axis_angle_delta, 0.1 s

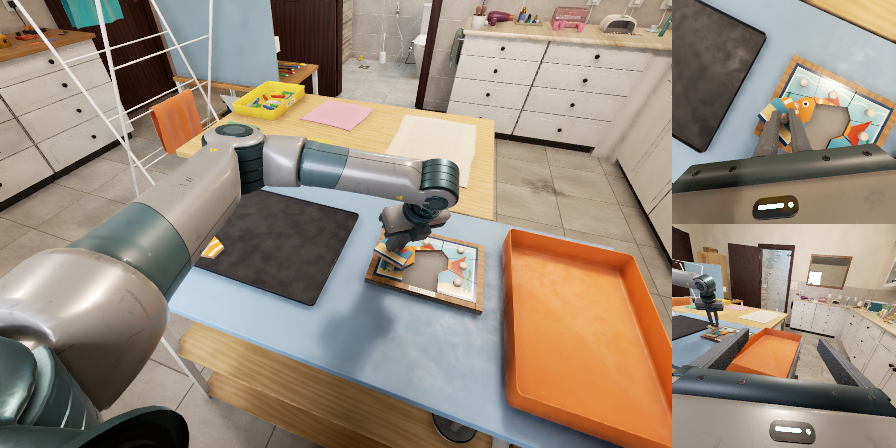R 339 -450 272, 93 36 -7, 36 -93 -3, 128. L 661 136 85, 27 25 -93, 66 -75 0, 18. Base. Head 26 43. Camera 128 35 636, 66 32 -68, 44 -90 0

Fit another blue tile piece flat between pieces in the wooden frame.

right position: 0.0 -0.1 0.0; rotation: -0.38 -0.84 0.39 0.1
left position: -0.7 -6.8 -1.3; rotation: 0.02 -0.03 1.00 15.5; gripper: 0.0
base: 0.0 0.0 0.0
head: -0.1 0.0
